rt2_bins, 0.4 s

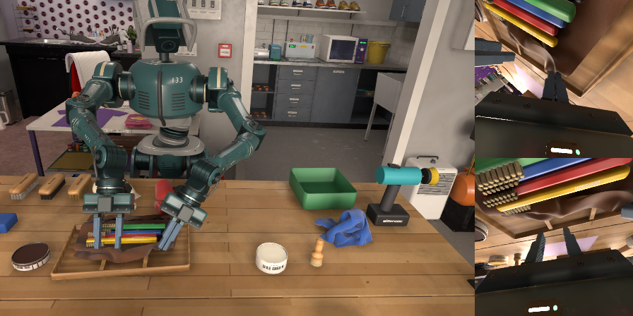R 716 -34 64, 52 2 -86, -6 100 -1, 36. L 697 98 49, 47 -47 -75, 0 85 -53, 1. Base. Camera 1351 229 604, -90 5 -43, 3 100 6

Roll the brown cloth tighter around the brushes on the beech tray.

0 124 98 133 127 136 137 162 128 129 128 155 130 127 255 128 128 128
